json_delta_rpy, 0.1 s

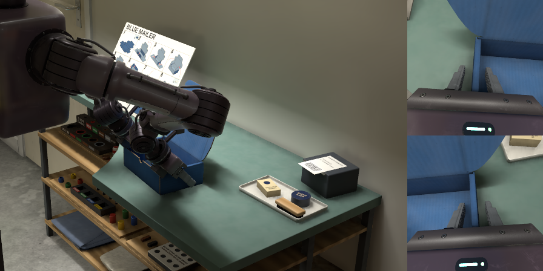R 478 -116 28, 65 -8 -75, -13 -99 0, 40. L 506 90 28, 65 -8 -75, -13 -99 0, 40. Base. Camera -607 -1423 901, 60 69 -40, 76 -65 3

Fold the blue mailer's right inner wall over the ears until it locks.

{"right": {"position": {"x": -6.3, "y": 0.9, "z": 15.5}, "rotation": {"roll": 0.5, "pitch": 1.8, "yaw": 0.1}}, "left": {"position": {"x": -6.9, "y": 0.4, "z": 15.7}, "rotation": {"roll": 0.0, "pitch": 1.8, "yaw": 0.0}}}
